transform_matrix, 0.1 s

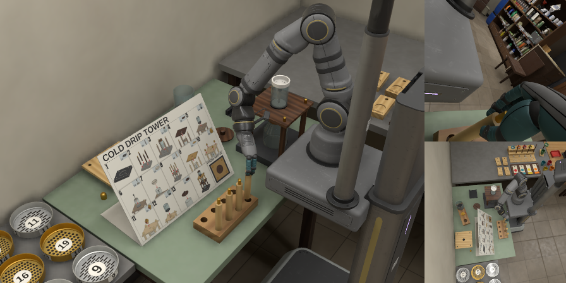R 223 198 157, -4 4 -100, -69 72 6, 14, tips 13 26 104, 17 52 106, 3 52 105. Base. Camera -425 1202 1237, 48 -61 -63, -79 -61 -1
matrix: -0.726 -0.687 -0.036 0.223 -0.688 0.725 0.043 0.198 -0.003 0.056 -0.998 0.157; gripper: 0.014; thumb: 0.013 0.026 0.104; index: 0.017 0.052 0.106; middle: 0.003 0.052 0.105
base: 0.000 0.000 0.000

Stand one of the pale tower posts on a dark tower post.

matrix: -0.767 -0.641 -0.033 0.243 -0.642 0.765 0.044 0.185 -0.003 0.055 -0.998 0.208; gripper: 0.000; thumb: 0.013 0.033 0.102; index: 0.017 0.048 0.104; middle: 0.003 0.050 0.104
